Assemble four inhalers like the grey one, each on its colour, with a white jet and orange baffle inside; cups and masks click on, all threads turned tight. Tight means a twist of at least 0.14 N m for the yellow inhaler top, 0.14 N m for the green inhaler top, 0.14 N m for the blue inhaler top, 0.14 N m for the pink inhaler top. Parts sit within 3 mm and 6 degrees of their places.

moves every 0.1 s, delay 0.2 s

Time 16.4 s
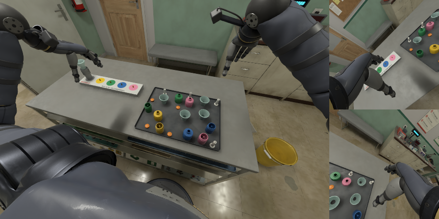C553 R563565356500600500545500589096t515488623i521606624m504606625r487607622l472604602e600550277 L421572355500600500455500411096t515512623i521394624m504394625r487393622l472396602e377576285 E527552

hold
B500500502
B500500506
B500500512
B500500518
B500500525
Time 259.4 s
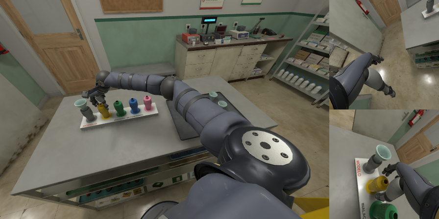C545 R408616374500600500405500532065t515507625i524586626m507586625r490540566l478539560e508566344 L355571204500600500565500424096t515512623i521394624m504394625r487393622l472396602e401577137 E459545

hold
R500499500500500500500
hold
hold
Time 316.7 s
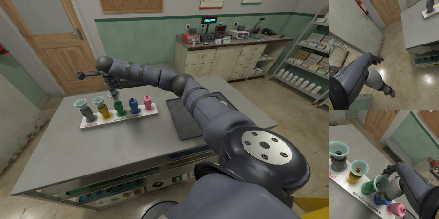C545 R430598380500600500458501591052t515511625i524578625m506578625r490541559l479541553e520565349 L355571204500600500565500424096t515512623i521394624m504394625r487393622l472396602e402577137 E459545

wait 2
R500502500499500501500
R500504500
R500505500499501501500
R500505500
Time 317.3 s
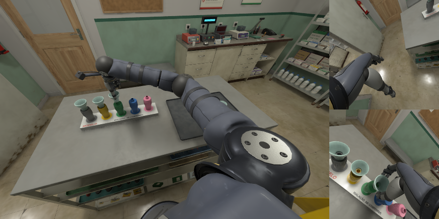C545 R430598380499600499458501591052t515511625i524578625m506578625r490541559l479541553e520566349 L355571204500600500565500424096t515512623i521394624m504394625r487393622l472396602e402577137 E459545

R500506500
R500507500
R500506500
R500505500
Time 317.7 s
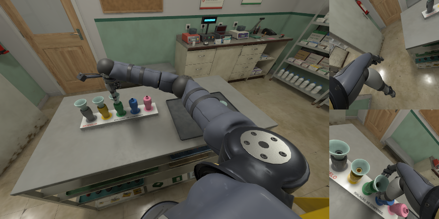C545 R429601380499600498458501591052t515511625i524578625m506578625r490541559l479541553e520567348 L355571204500600500565500424096t515512623i521394624m504394625r487393622l472396602e402577137 E459545

R500504500
R501503500
hold
hold
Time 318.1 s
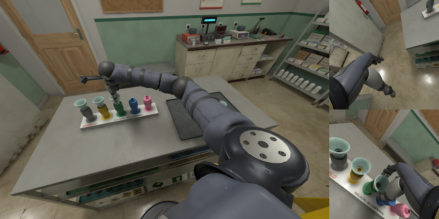C545 R429603380499600498458501591052t515511625i524578625m506578625r490541559l479541553e520568348 L355571204500600500565500424096t515512623i521394624m504394625r487393622l472396602e402577137 E459545

R500501500
hold
Rt500505500i500499500m500497500
Rt500502500m500499500
R500500500t500499500i500501500m500501500
Rt500498500i500502500m500502500
R500498499t500496500i500504500m500503500
R501493498501500500500t500495500i500505500m500504500e501492502
R503488495502500499500t500489500i500513500m500514500r500500502l500499502e503491502
R507487488t500493500l500499504
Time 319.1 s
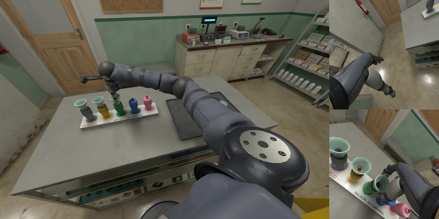C545 R430601379499600499458500591061t515506625i524583625m506582625r490541559l479541553e520566348 L355571204500600500565500424096t515512623i521394624m504394625r487393622l472396602e402577137 E459545

R510490480
R512497478i500503500r500500502l501499504
R511505479r500500502
R506513487l500500502
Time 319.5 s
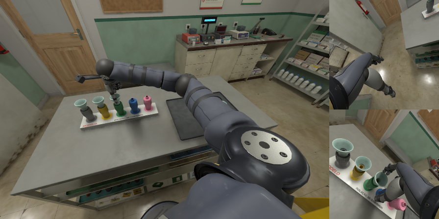C545 R433598373500600500458500591078t515500625i524593625m506593625r490541561l478539557e524566350 L355571204500600500565500424096t515512623i521394624m504394625r487393622l472396602e401577137 E459545

R501518495r500500502l500500501
R500520500r500500502
R500518501
R500517501r500500502
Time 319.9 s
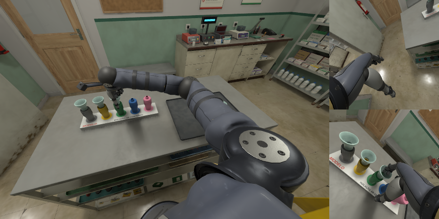C545 R435606369500600500458500591078t515500625i524594626m506594625r490541564l479539559e526570349 L355571204500600500565500424096t515512623i521394624m504394625r487393622l472396602e402577137 E459545

R500517500
R501520499
R501524500
R500525501i503500500e501505499
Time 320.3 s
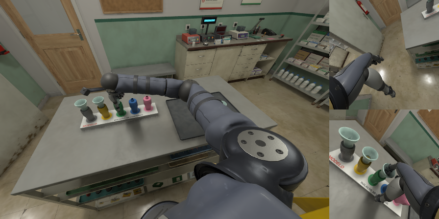C545 R434608370498600503458497591079t515500625i522594625m507595624r490541566l479539559e526572350 L355571204500600500565500424096t515512623i521394624m504394625r487393622l472396602e401577138 E459545

R501526501m499498502
R501525502i504499500
Rm498497503
R500519502i505499500
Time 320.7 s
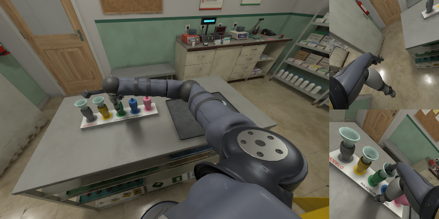C545 R434609371496600506459493591079t515500625i522594625m507595623r490541566l479539559e526572350 L355571204500600501565500424096t515512623i521394624m504394625r487393622l472396602e401577139 E459545

R500512501i505499501m498497504
R500500501
R500487501494499497500i505500501
R500479500m497498502
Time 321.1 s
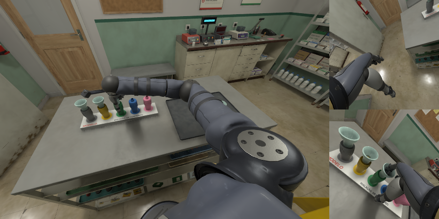C545 R434608370498600504459496591078t515500625i523593626m508593626r490541566l479539559e526571349 L355571204500600500565500424096t515512623i521394624m504394625r487393622l472396602e401577137 E459545

R500474500m498500500
R498479505i498500499m500501498
R495486513i497500500m501502498
R491495520
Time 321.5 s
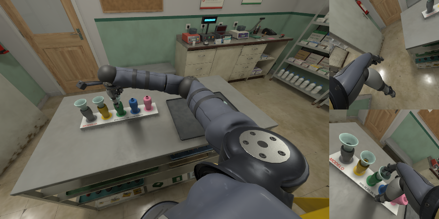C545 R434599370500600500458499591077t515500625i527593626m505592627r490541566l479539559e525567350 L355571204500600500565500424096t515512623i521394624m504394625r487393622l472396602e401577137 E459545

R488500524
R491505519i499500500
R495506510e496499499
R499505504e499499500
